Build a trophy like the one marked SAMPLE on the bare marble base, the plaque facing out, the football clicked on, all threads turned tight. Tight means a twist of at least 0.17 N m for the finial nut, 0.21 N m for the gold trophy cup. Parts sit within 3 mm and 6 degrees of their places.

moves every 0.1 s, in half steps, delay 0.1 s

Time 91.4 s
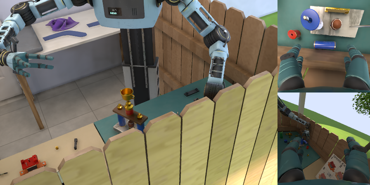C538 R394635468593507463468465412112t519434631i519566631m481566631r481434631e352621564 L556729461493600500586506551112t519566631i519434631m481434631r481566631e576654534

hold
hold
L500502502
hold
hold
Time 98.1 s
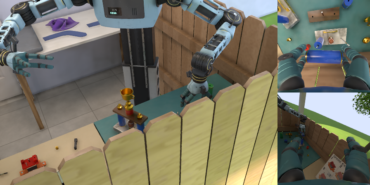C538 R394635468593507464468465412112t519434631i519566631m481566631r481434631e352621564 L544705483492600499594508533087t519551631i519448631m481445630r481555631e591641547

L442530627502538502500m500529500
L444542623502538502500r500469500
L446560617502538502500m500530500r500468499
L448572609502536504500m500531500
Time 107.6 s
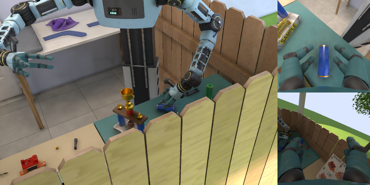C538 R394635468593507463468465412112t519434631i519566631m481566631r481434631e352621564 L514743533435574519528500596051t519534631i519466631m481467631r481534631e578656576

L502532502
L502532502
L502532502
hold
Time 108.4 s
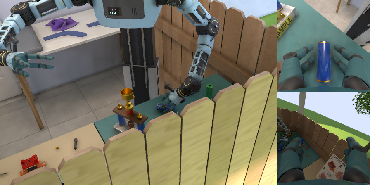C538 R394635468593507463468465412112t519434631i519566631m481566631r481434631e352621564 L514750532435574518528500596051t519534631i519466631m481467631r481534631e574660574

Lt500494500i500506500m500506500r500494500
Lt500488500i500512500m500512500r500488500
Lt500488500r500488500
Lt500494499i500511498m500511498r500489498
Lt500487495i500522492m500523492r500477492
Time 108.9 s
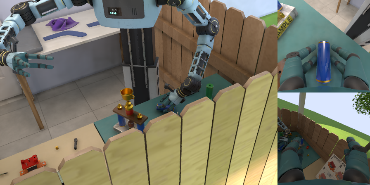C538 R394635468593507463468465412112t519434631i519566631m481566631r481434631e352621564 L514750532436574518528500596032t519524631i519475631m481475631r481525631e574660574

Lt500480491i500532484m500535483r500465483
Li500525487m500534484r500467484
Lt500495498i500508496m500529487r500472487
Lt500512506i500481509m500503501r500498501
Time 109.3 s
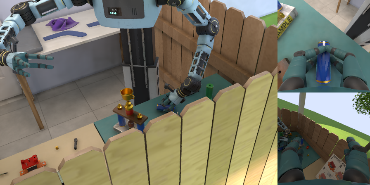C538 R394635468593507463468465412112t519434631i519566631m481566631r481434631e352621564 L514750533436574518528500596000t519509625i519498622m481476631r481523630e574660574

Lt500513506i500480509m500504501r500497501
L502500502t500510504
L502490502i500492502m500506499r500494500
L502478502m500507498
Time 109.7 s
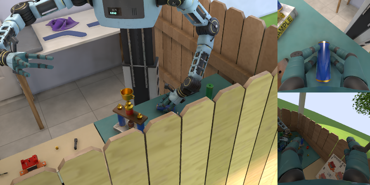C538 R394635468593507463468465412112t519434631i519566631m481566631r481434631e352621564 L514750532436574518528500596023t519521631i519481631m481475632r481525632e574660574

L502456500m500508498r500493499
L500442500m500508498r500492498
L500450502m500509498r500491498
Lr500490497
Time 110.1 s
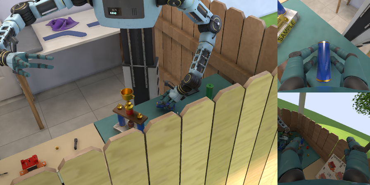C538 R394635468593507463468465412112t519434631i519566631m481566631r481434631e352621564 L514744532436575518528500596026t519521631i519479631m481476632r481525633e578657575

Lm500510497
Lr500489497
Lm500511497r500489497
Lm500512497r500488496
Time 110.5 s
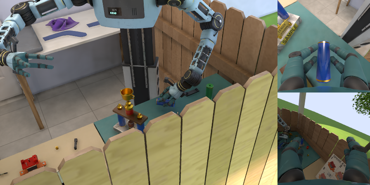C538 R394635468593507463468465412112t519434631i519566631m481566631r481434631e352621564 L514740533436574518528500596026t519521631i519479631m481476632r481524632e579655576

L502496502496502496500
L502484502488502486500m500513496r500487496
L500476504478506474500r500487496
L496478508467510461500m500514496e513472530
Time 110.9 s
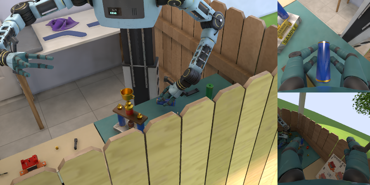C538 R394635468593507463468465412112t519434631i519566631m481566631r481434631e352621564 L514739533439578516529502596026t519521631i519479631m481476632r481524632e580654576

L494488510459512453500m500515496r500486496e495486542
L494496510455514447500m500515495r500485495
L494502506455514443500m500516495
L494506506455514441500r500484495
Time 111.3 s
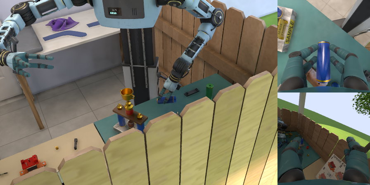C538 R394635468593507463468465412112t519434631i519566631m481566631r481434631e352621564 L514738534462593501538514591026t519521631i519479631m481476632r481524632e580651582

L494508504457514439500m500517495
L496508506459516437500m500517494
L494508506461516437500m500518494r500483495
L494508506461516435500
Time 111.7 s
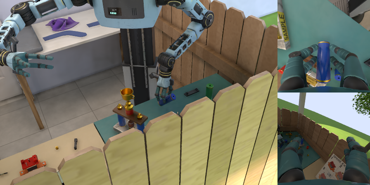C538 R393635468593507463468465412112t519434631i519566631m481566631r481434631e352621564 L514739534494598481552519583026t519521631i519479631m481476632r481524631e571655591

L494510506463516435500m500519494r500482494
L494512506465514433500r500481494
L494514506469514433500m500520493
L494514506471512433500r500480494
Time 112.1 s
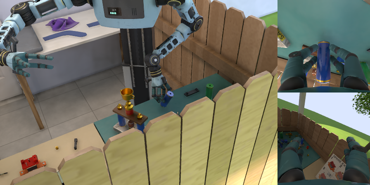C538 R393635468593507463468465412112t519434631i519566631m481566631r481434631e352621564 L514740535527588461565514575026t519521631i519479631m481476632r481524631e558660596

L494518504475510440500m500521493r500480493
L494526504481508456500
L496526502489506472500m500521492r500479493
Lm500522492
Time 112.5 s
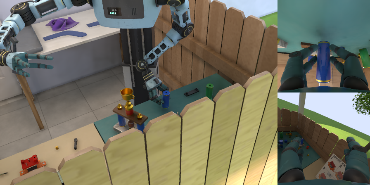C538 R393635468593507463468465412112t519434631i519566631m481566631r481434631e352621564 L513743535549570448571502570026t519521631i519479631m481476632r481524631e546666594

Lr500478493
L502506502500500498500m500523491
L502504502r500477492
hold
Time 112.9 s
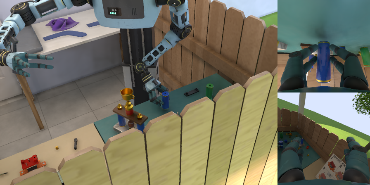C538 R393635468593507463468465412112t519434631i519566631m481566631r481434631e352621564 L513744535552567446572500569026t519521631i519479631m481477631r481524632e543667593

Lm500524491r500476492
Lr500475491
L502504502
L502510502m500525491
L502516502m500525490r500474490
L502522502m500526490
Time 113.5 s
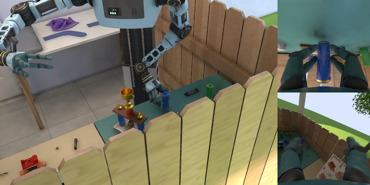C538 R393635468593507463468465412112t519434631i519566631m481566631r481434631e352621564 L513745535552567447572500569026t519521631i519479631m481477631r481524632e543667592

L502524502500500502500r500473490
L502524502
L502520502m500527489r500472489
L502514502
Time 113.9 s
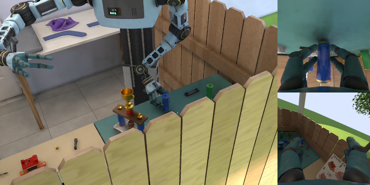C538 R393635468593507463468465412112t519434631i519566631m481566631r481434631e352621564 L513748535551567446572500569026t519521631i519479631m481477631r481524632e541668591

Lm500528489r500471489
hold
hold
Lt500506500i500494500m500522491r500477491
Lt500513500i500487500m500515493r500484493
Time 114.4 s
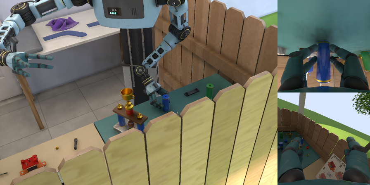C538 R393635468593507463468465412112t519434631i519566631m481566631r481434631e352621564 L513750535551567447572500569027t519522631i519478631m481477631r481524632e541669591

Lm500513493r500486493
Lm500512494r500488494
Lm500511495r500490495
Lm500509497r500492497
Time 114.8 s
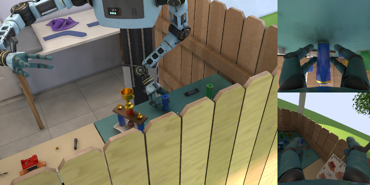C538 R393635468593507463468465412112t519434631i519566631m481566631r481434631e352621564 L513750535551567447572500569051t519534631i519467631m481475629r481524629e541669591

Lm500507498r500494498
Lm500505499r500495499
Lm500504499r500497499
Lm500502500r500499500
L502498500m500501500r500501500
L504470502m500499501r500502501
L506438504500502498500m500497501r500503501
L508418504508514492500m500496501r500504501
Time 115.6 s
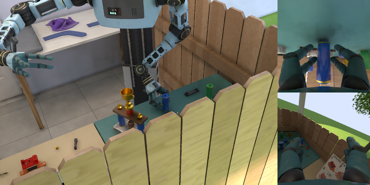C538 R393635468593507463468465412112t519434631i519566631m481566631r481434631e352621564 L513747535551567447572500569052t519534631i519466631m481474630r481527630e542668591

L508416504516528486500m500494501r500506501
L508438502530550473500m500494501r500506501
L506462502539568461500
L504482502545582453500m500497500
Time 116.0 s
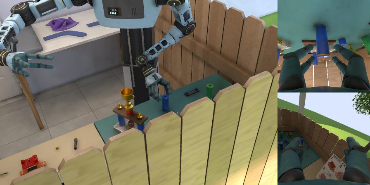C538 R393635469593507463468465412112t519434631i519566631m481566631r481434631e352621564 L514734535548569445583486555052t519534631i519466631m481468631r481532631e549664595

L504490502545588449500
L504492502543590447500
L504494502541590447500e551494465
L504494502539590445500
